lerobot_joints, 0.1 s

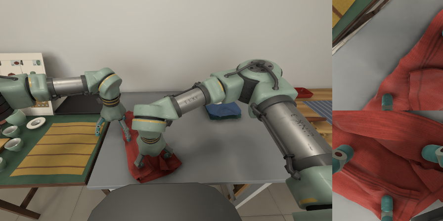R joints 98 7 -101 119 -128 95 65, 385 46 23, 20 6 -98, -92 -33 -20, 94, tips 0 -55 147, 48 27 146, -48 26 147. L joints 98 36 -104 98 -118 103 19, 508 207 20, -3 9 -100, 99 -16 -5, 142, tips 0 80 147, 69 -40 147, -67 -39 147. Torso joints 242. Base. Camera 109 -1 485, 75 -2 -67, -3 -100 0
{"right_j1.pos": 98.0, "right_j2.pos": 7.3, "right_j3.pos": -100.5, "right_j4.pos": 119.2, "right_j5.pos": -128.2, "right_j6.pos": 94.6, "right_j7.pos": 65.1, "right_grip.pos": 66, "right_thumb_x.pos": 0.0, "right_thumb_y.pos": -54.9, "right_thumb_z.pos": 147.1, "right_index_x.pos": 47.8, "right_index_y.pos": 27.4, "right_index_z.pos": 145.9, "right_middle_x.pos": -47.8, "right_middle_y.pos": 26.5, "right_middle_z.pos": 146.5, "left_j1.pos": 98.1, "left_j2.pos": 36.1, "left_j3.pos": -104.1, "left_j4.pos": 97.9, "left_j5.pos": -118.0, "left_j6.pos": 102.9, "left_j7.pos": 19.0, "left_grip.pos": 100, "left_thumb_x.pos": 0.0, "left_thumb_y.pos": 79.6, "left_thumb_z.pos": 146.7, "left_index_x.pos": 68.9, "left_index_y.pos": -39.9, "left_index_z.pos": 146.8, "left_middle_x.pos": -66.7, "left_middle_y.pos": -39.0, "left_middle_z.pos": 147.1, "t1.pos": 242.3, "forward.pos": 0.0, "left.pos": 0.0, "turn_left.pos": 0.0}

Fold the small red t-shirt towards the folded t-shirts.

{"right_j1.pos": 97.9, "right_j2.pos": 7.3, "right_j3.pos": -100.8, "right_j4.pos": 121.0, "right_j5.pos": -129.5, "right_j6.pos": 95.5, "right_j7.pos": 68.2, "right_grip.pos": 68, "right_thumb_x.pos": 0.0, "right_thumb_y.pos": -55.1, "right_thumb_z.pos": 147.0, "right_index_x.pos": 48.0, "right_index_y.pos": 27.5, "right_index_z.pos": 145.8, "right_middle_x.pos": -48.6, "right_middle_y.pos": 30.2, "right_middle_z.pos": 146.7, "left_j1.pos": 98.1, "left_j2.pos": 34.6, "left_j3.pos": -104.7, "left_j4.pos": 97.8, "left_j5.pos": -118.5, "left_j6.pos": 103.1, "left_j7.pos": 18.3, "left_grip.pos": 98, "left_thumb_x.pos": 0.0, "left_thumb_y.pos": 79.8, "left_thumb_z.pos": 146.9, "left_index_x.pos": 69.5, "left_index_y.pos": -40.2, "left_index_z.pos": 146.9, "left_middle_x.pos": -65.9, "left_middle_y.pos": -37.0, "left_middle_z.pos": 147.8, "t1.pos": 242.1, "forward.pos": 0.1, "left.pos": 0.0, "turn_left.pos": 0.0}
